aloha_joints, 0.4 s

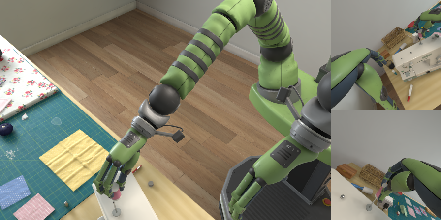R joints -33 46 -29 80 -31 -3 31, 866 -57 395, 45 9 -89, 87 19 46, 26, tips 15 22 147, 23 62 144, 6 63 144. L joints -18 14 -2 93 -37 45 30, 654 191 503, 0 0 -100, -100 0 0, 118, tips 15 27 141, 23 -110 144, 6 -110 144. Torso joints 528. Camera 973 336 1041, -39 -59 -70, -82 58 -3
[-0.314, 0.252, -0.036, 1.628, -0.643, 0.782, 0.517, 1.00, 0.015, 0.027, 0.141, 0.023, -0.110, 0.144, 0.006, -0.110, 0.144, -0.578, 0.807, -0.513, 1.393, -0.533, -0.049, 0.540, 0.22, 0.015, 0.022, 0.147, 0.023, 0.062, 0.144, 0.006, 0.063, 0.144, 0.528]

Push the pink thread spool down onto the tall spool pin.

[-0.313, 0.252, -0.036, 1.628, -0.642, 0.783, 0.516, 1.00, 0.015, 0.027, 0.141, 0.023, -0.110, 0.144, 0.006, -0.110, 0.144, -0.556, 0.826, -0.492, 1.356, -0.536, -0.044, 0.538, 0.09, 0.015, 0.028, 0.147, 0.022, 0.056, 0.143, 0.006, 0.060, 0.143, 0.528]
